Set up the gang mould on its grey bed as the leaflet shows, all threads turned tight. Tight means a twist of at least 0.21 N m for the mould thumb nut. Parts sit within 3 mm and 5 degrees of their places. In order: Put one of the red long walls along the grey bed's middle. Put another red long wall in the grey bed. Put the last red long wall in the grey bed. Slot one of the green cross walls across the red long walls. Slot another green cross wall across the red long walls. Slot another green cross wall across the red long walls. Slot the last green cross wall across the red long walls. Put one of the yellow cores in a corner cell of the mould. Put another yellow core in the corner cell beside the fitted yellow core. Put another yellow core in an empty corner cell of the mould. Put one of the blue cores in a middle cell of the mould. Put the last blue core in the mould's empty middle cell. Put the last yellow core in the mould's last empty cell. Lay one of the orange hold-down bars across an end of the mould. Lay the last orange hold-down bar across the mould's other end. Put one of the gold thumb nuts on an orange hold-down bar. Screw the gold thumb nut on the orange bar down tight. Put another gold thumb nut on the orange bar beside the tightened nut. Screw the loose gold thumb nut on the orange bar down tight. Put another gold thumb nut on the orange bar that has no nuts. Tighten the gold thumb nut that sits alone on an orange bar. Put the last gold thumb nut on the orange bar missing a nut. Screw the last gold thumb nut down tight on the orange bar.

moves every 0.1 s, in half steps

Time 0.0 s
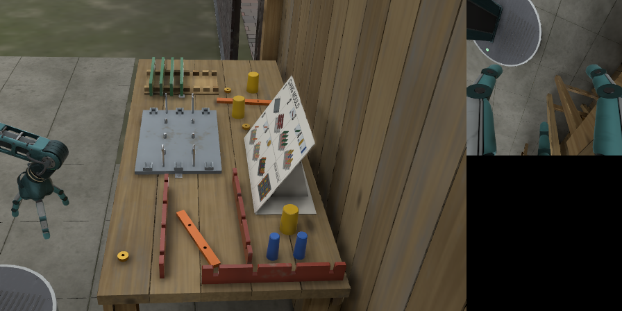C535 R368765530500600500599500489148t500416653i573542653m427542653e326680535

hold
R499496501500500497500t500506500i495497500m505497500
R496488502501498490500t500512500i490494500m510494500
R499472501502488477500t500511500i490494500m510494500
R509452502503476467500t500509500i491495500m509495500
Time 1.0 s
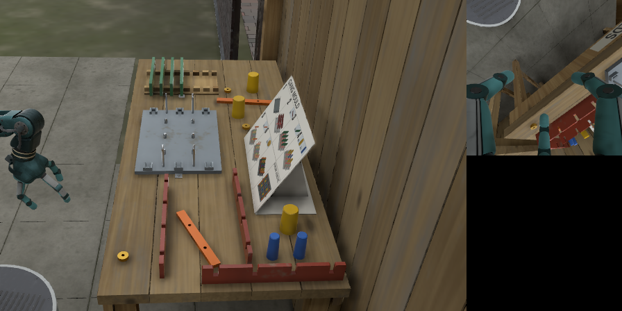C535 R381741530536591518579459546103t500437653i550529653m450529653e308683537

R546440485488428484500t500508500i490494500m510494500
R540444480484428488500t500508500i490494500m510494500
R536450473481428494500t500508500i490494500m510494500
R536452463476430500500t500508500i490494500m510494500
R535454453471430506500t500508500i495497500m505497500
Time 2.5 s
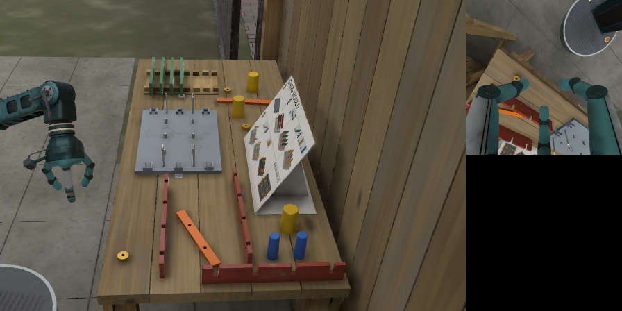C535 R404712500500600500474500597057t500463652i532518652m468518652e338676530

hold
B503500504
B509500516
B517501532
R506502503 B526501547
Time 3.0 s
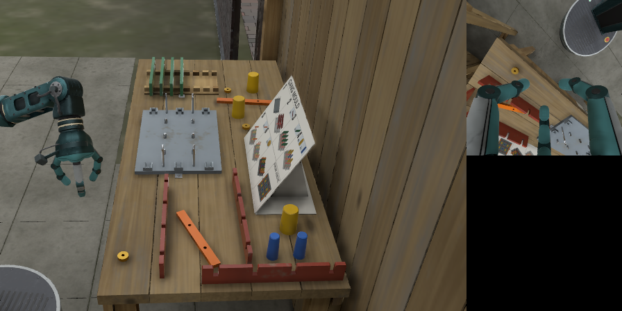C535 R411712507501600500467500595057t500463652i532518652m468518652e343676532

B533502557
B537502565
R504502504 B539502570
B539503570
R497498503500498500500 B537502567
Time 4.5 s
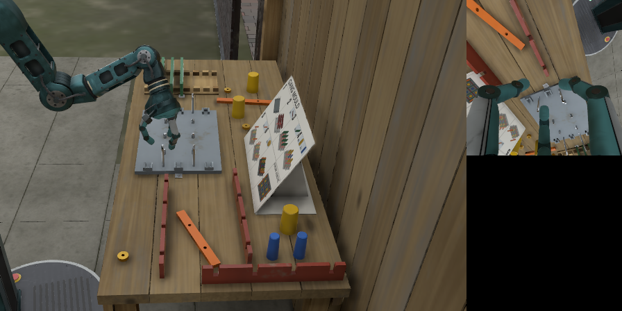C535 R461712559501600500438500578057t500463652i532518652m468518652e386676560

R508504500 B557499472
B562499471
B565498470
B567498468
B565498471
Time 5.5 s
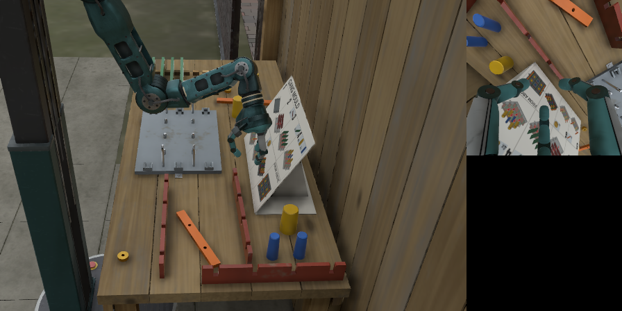C535 R523713545500600500455500589057t500463652i532518652m468518652e450676562

R496498502 B522500490
B511500495
R493496502
hold
hold
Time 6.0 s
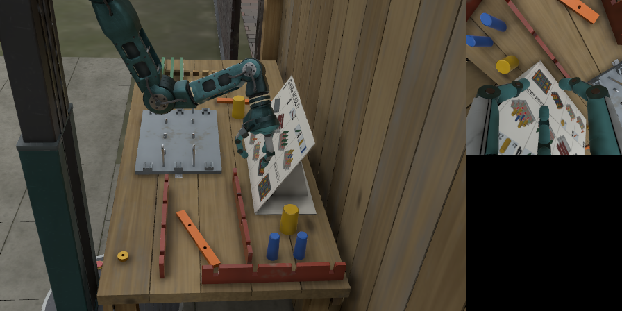C535 R526712544500600500456500590057t500463652i532518652m468518652e456676561

hold
hold
hold
hold
hold
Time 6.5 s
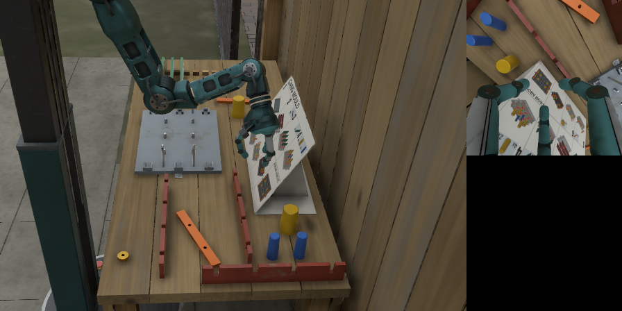C535 R526712544500600500456500590057t500463652i532518652m468518652e456676561

R497498497
R502492483500504500500
R507486463500508500500
R512490433500514500500
R514496407500520500500
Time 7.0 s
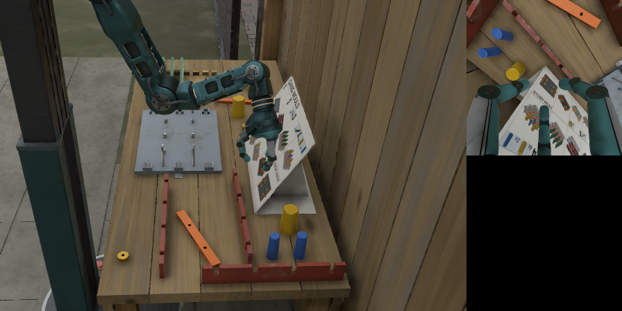C535 R528710534500600500463500593057t500463652i532518652m468518652e459675558

R515498389500526500500
R517500380500530500500
R518500376500528500500
R518500376497524500500
R518500376497518500500
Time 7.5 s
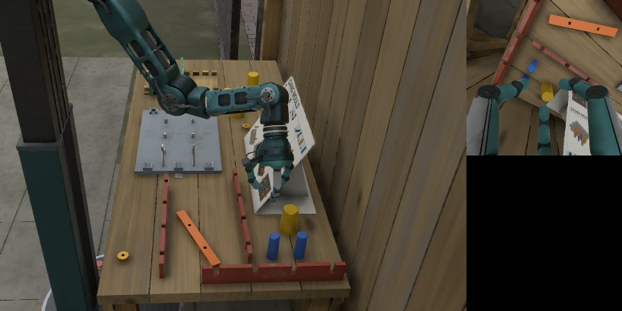C535 R533710501500600501487499599057t500463652i532518652m468518652e469667544

R518498379499514499500
R516498387499508499500
R512498403
R511500429
R509500454499500499500
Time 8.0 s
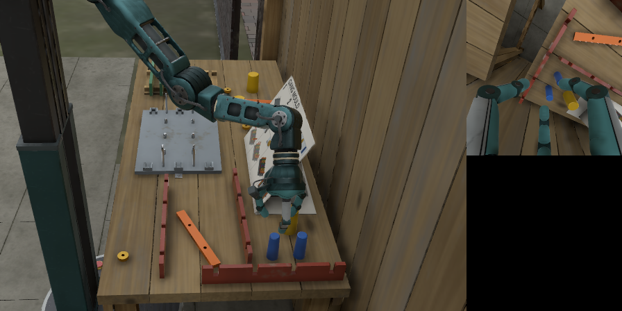C535 R536710475500600501492499600057t500463652i532518652m468518652e479652528

R505500480
R501498496
hold
R500500500
hold
hold
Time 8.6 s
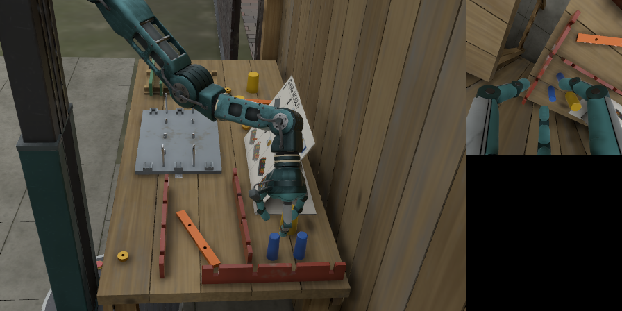C535 R537710473500600500492500600057t500463652i532518652m468518652e479650526

hold
R500506500e500508500
R499520501e500520500
R499534501e500532500
R500546500e501538501
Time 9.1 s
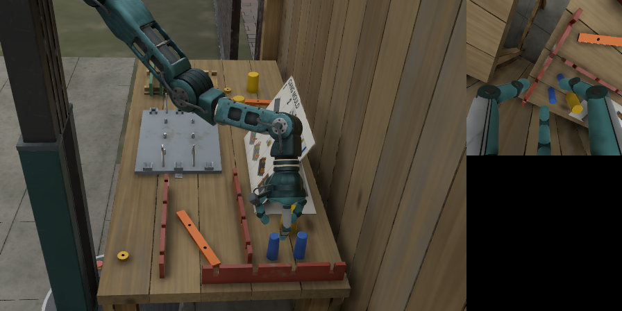C535 R537714473500600500492500600057t500463652i532518652m468518652e479654526

R501550499e503540500
R501546499e503540500
R500540500e500540500
R499538501e500540500
R499536501e500540500
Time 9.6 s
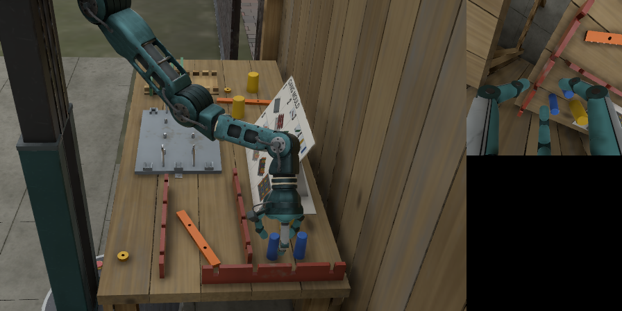C535 R537727473500600500492500600057t500463652i532518652m468518652e480665526

R500538500e500540500
R500538500e500540500
R500538500e500538500
R500536500e500538500
R500538500e501538501
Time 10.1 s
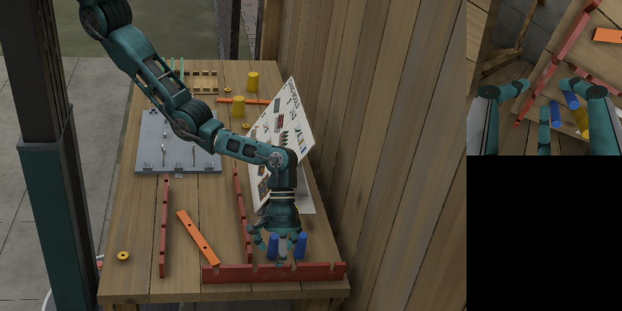C535 R537737473500600500492500600057t500463652i532518652m468518652e479675526

R500532500e500538500
R500522500e500536500
hold
hold
hold
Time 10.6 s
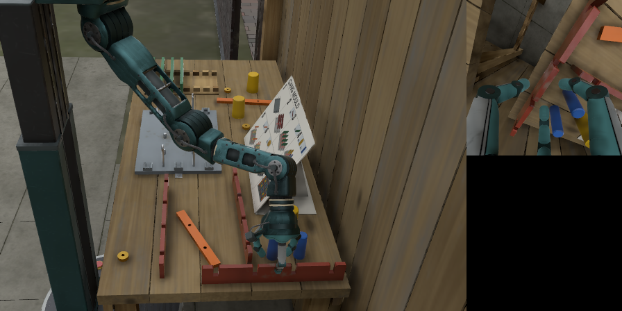C535 R537742473500600500492500600057t500463652i532518652m468518652e479682526

hold
hold
R501506501500502500500
R501514501
R501520501
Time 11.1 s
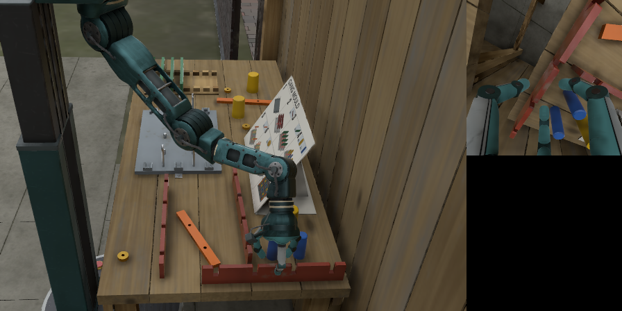C535 R537744473500600500493500600057t500463652i532518652m468518652e480682526

R500526500
R500532500
R500532500
R499528501
R499522501
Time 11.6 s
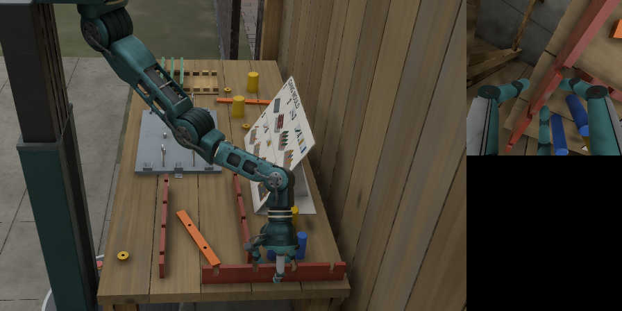C535 R537752473500600500493500600057t500463652i532518652m468518652e481680525

R500516500
R501508499
R500504500
hold
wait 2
Rt500509502i492495500m508495500
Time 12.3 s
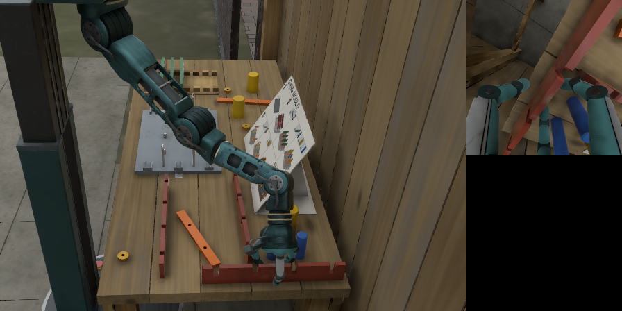C535 R537754473500600500493500600057t500463652i532518652m468518652e481679525

Rt500508503
Rt500508503
Rt500510501
Rt500513499
Rt500515498
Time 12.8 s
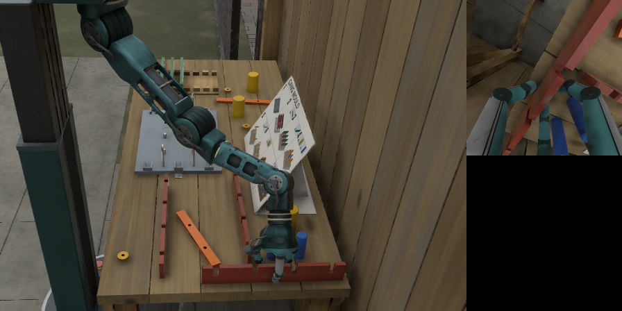C535 R537754473500600500493500600036t500478655i524514652m476514652e481679525

Rt500514497
hold
Rt500507498
Rt500509497
Rt500512496i499499501
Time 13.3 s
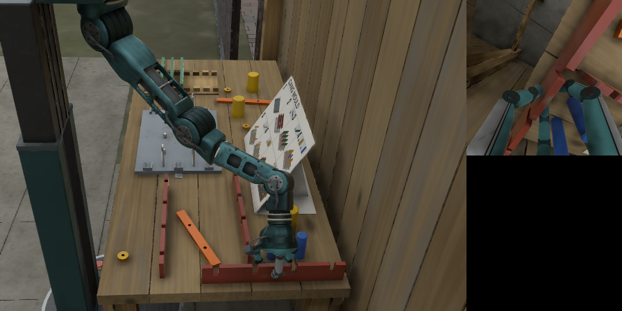C535 R537754473500600500493500600028t500489654i524514652m476514652e481679525

Rt500513494m502499500
Rt500514493i498499501m502499501
R500492500t500515491i497498500m503498501e503490500
R500480500t500516489i496498498m504497499e503476500
R501464499e503464500
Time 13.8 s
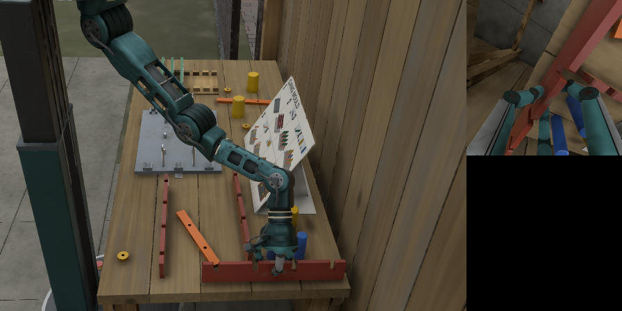C535 R537751473500600500493500600028t500491653i525514653m475514654e482677525

R500452500e500460500
R499440501e497462503
R499440501e497460503
R500450500e500456500
R500456500e501454499
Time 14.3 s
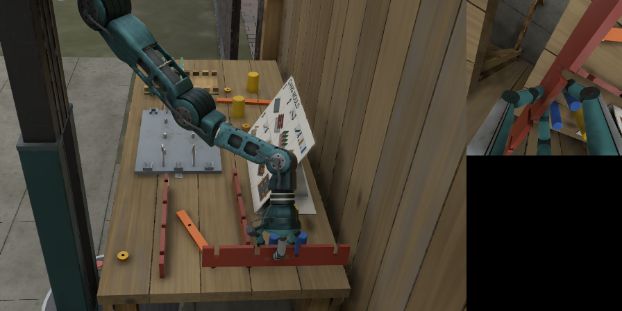C535 R537737473500600500493500600028t500491652i525514653m475514653e481666525

R500454500e501456499
R500454500e501456499
R497456500e501456499
R497456500e501454499
R500458500e504452498
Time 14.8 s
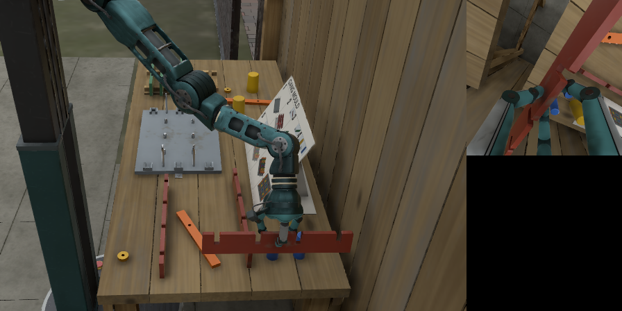C535 R537725473500600500493500600028t500491652i525514653m475514653e481654525

R500468500e506450497
R500482500
hold
hold
hold
hold
